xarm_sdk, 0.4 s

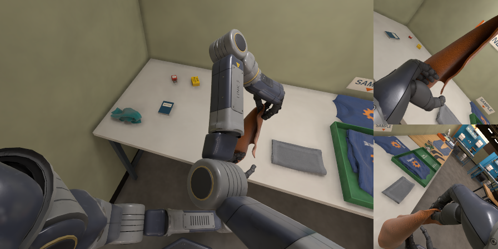R 544 -82 452, 1 -14 -99, 10 -99 14, 0, tips 10 39 125, 22 50 126, 5 54 126, -12 47 122, -28 49 109. L 484 -98 225, 77 -62 -12, -63 -78 -2, 42, tips 15 -18 124, 21 -75 126, 4 -76 125, -13 -76 122, -28 -78 109. Base. Head 18 52. Camera 105 24 873, 58 19 -79, 31 -95 0
right.set_servo_cartesian([544.1, -82.1, 452.1, 172.1, 0.2, 5.9])
right.set_gripper_position(0)
right.move_thumb(9.7, 39.0, 125.3)
right.move_index(21.6, 50.0, 125.6)
right.move_middle(4.9, 53.8, 126.3)
right.move_ring(-12.3, 46.9, 121.7)
right.move_little(-27.6, 48.7, 109.4)
left.set_servo_cartesian([483.7, -98.3, 225.2, -169.3, -83.2, -49.7])
left.set_gripper_position(375)
left.move_thumb(15.1, -18.2, 124.3)
left.move_index(20.6, -75.0, 125.7)
left.move_middle(4.1, -76.1, 125.3)
left.move_ring(-12.8, -76.2, 121.8)
left.move_little(-27.6, -78.0, 109.3)
base.move(0.0, 0.0, 0.0)
head.move(18.1, 52.1)

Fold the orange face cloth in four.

right.set_servo_cartesian([543.9, -82.0, 452.3, 172.1, 0.2, 5.9])
right.set_gripper_position(3)
right.move_thumb(19.0, 73.0, 109.9)
right.move_index(19.3, 33.2, 118.1)
right.move_middle(4.7, 43.6, 121.3)
right.move_ring(-12.3, 46.4, 121.7)
right.move_little(-27.5, 48.7, 109.4)
left.set_servo_cartesian([511.4, -113.5, 222.3, -206.4, -83.3, -11.4])
left.set_gripper_position(308)
left.move_thumb(15.2, -24.6, 124.1)
left.move_index(20.6, -70.1, 125.5)
left.move_middle(4.1, -73.8, 125.3)
left.move_ring(-12.8, -68.6, 121.9)
left.move_little(-27.7, -70.6, 109.4)
